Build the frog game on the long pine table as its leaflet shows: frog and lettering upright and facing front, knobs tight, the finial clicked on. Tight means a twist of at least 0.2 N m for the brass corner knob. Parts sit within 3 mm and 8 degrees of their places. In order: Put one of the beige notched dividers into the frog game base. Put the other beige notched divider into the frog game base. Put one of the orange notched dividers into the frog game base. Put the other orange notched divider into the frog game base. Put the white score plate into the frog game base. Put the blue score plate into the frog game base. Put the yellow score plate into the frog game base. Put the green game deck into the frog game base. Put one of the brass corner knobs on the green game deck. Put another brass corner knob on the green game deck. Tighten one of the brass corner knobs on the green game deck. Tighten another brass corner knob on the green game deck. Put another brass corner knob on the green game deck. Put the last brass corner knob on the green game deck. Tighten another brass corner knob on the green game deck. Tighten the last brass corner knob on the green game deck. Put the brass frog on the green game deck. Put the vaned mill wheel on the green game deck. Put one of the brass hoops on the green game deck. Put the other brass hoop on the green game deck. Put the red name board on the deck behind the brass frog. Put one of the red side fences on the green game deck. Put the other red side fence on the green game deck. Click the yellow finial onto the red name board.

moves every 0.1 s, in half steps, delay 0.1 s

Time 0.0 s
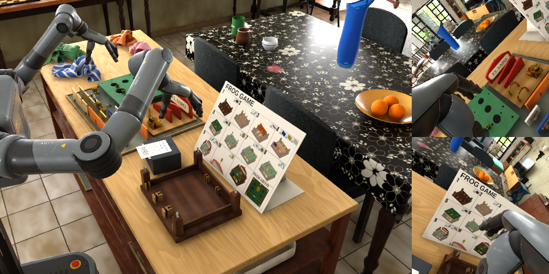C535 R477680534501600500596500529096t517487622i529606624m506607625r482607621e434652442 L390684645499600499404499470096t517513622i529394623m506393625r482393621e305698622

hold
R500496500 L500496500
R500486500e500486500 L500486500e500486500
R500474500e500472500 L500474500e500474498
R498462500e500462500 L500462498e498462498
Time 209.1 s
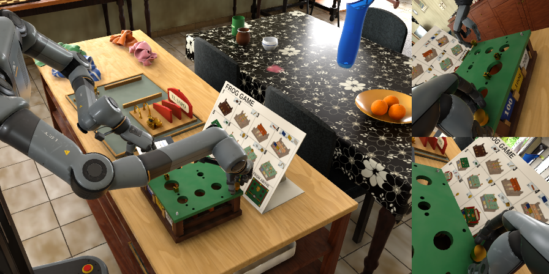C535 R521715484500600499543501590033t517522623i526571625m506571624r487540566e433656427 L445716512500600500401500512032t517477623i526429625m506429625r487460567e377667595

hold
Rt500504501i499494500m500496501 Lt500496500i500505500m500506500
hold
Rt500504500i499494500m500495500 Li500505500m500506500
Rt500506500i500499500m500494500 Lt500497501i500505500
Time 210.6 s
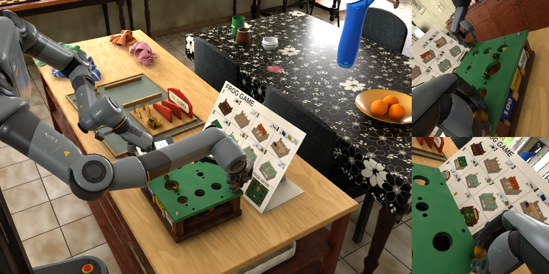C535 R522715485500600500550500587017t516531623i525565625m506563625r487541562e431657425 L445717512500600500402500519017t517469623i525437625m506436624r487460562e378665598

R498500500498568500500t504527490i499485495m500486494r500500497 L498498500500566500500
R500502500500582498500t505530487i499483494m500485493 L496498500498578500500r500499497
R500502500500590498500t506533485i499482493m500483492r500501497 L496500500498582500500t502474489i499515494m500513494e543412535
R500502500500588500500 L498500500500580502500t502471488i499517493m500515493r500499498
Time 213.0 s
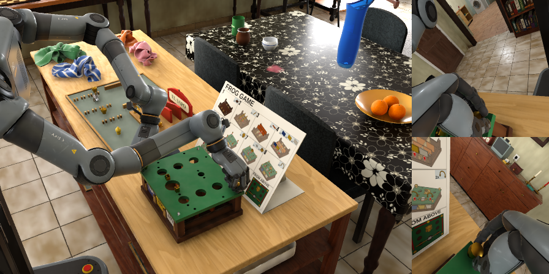C535 R521716485500600499575500434009t514534622i525567625m506552620r486543557e426668451 L444717514499600500528500596008t518466622i524447621m506434625r486457556e402633597

R511500507502490502500t500499500i500501500m500501500 L512496497500490500500t500501500i500499500m500499500
R506500506502484502500t500499500i500501500m500502500 L510496499500484500500t500501500i500498500m500499500
R504500506502468500500t501499500i500502500m500503500 L510498499502468498500t499502500i500498500m500498500
R504500504502452500500t501498500i500502500m500504501e493508450 L508500499502452498500t499502500i500498500m500498500
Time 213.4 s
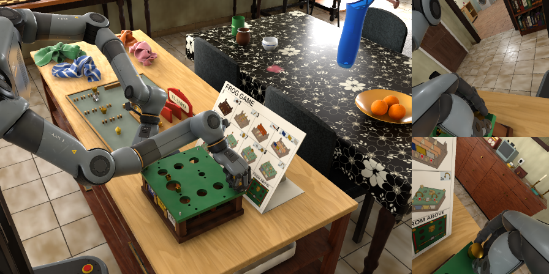C535 R522716485499600499580500440012t513532622i525568625m506552620r486543557e426668450 L444717513499600500521500598013t519468622i524445622m506432625r486457556e401632598

R504500504502440500500t502491500i501506500m500514503r500499503 L508500501500440498500t499509500i501490501m500494499r500501503
R504500504502432500500t502491501i501507500m500520505r500498506 L508500501500434500500i501484502m500494499r500501505e470508530
R502502504502428500500i500504500m500521504r500497507 L508498499498432500500t499507501i502481503m500495499r500501505e452550531
R500502500500426500500t501497501i500499500m500512502r500498506 L502500498498428498500i501486502m500500501r500501506
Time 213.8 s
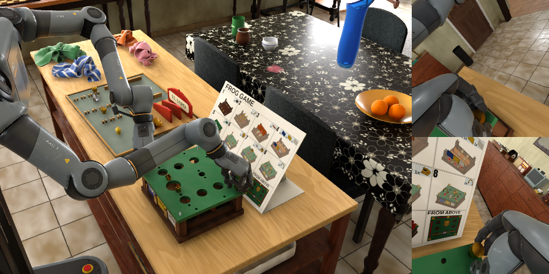C535 R522715485500600500599500485031t516524623i526575625m506568623r487541561e424670435 L445717513499600501473498596030t518475622i525433623m506426624r487458560e395634605

R498498498500422500500i500496500m500502501r500499504 L498500496500424498500i500497501m500503500r500501505
R498496498502416500500i500496499m500496500r500500503 L498500496500418498500i500503500m500504500r500501504
R500498496502420500500 L500498498500422498500
R502498496502452500500 L502498498498452498500r500500501
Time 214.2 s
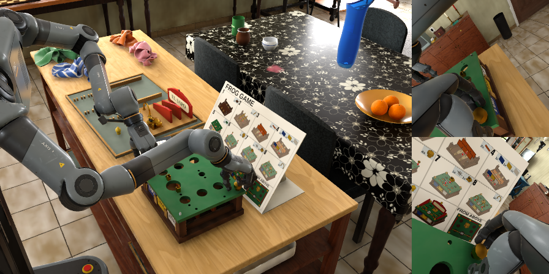C535 R522716486500600499593500537035t516522623i526572625m506573625r487540566e424666427 L445717513499600501430498571034t517477623i526426625m506428624r487460565e385649606

L502500500500484498500r500500501
hold
L498500500500500498500
hold
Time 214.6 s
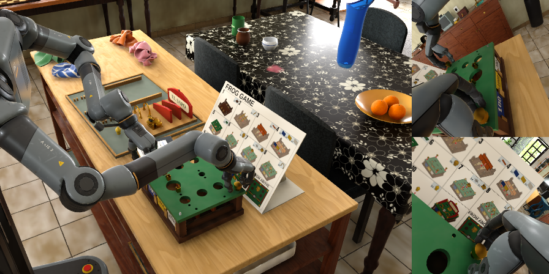C535 R522715485501600499583500556033t516522624i526571624m506571625r487540567e426663424 L446716513500600500416499555033t517478623i526428624m506429624r487460567e381656604

hold
hold
Ri500501500
Rt501504500i500497500m500495500 Lt500496500i500504500m500505500
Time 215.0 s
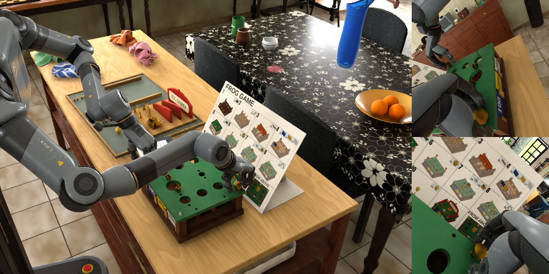C535 R522715485500600499583500556033t516522624i526572624m506571625r487540567e426663424 L446716512500600500416500555033t517478623i526428624m506429624r487460567e381656604

hold
Rt501505500m500495500 Lt499496500i500504500m500505500
Rt500504500i500502500m500500499 Lt499496500i500504500m500499500
Rt500504500m500501500 Li500504500m500499500
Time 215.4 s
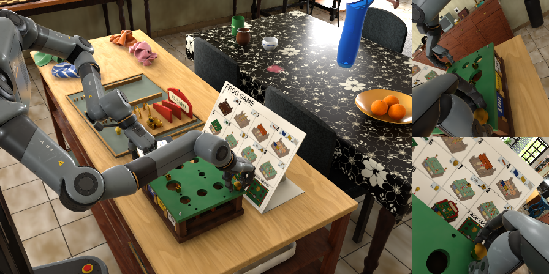C535 R522715485500600499583500556026t517527624i526570624m506567625r487540567e426663424 L446716512500600500416500555025t517474623i525432624m506432625r487460567e381656604

Rt500504500m500501500 Lt500496500i500499500
Rt500504500 Lt500496500
Rt500504500 Lt500496500
Rt500504500 Lt500496500
